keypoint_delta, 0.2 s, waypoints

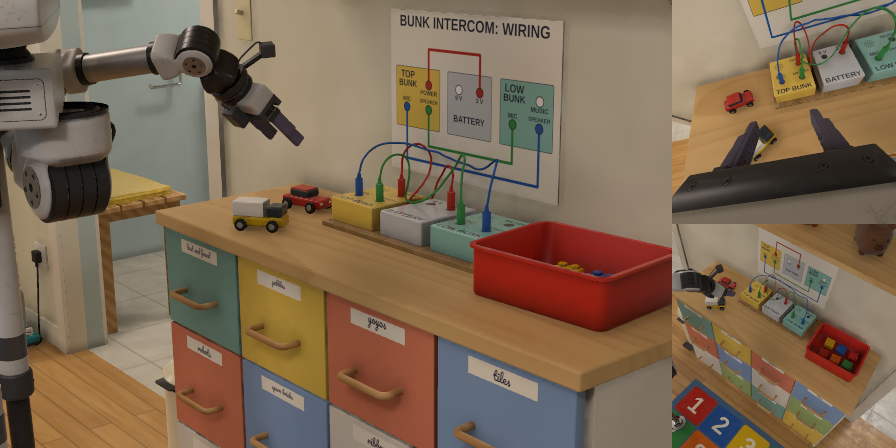R -100 357 1910, 57 70 43, 61 0 -80, 70. Camera 548, -1 26 96, 100 2 0

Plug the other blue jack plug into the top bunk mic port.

done
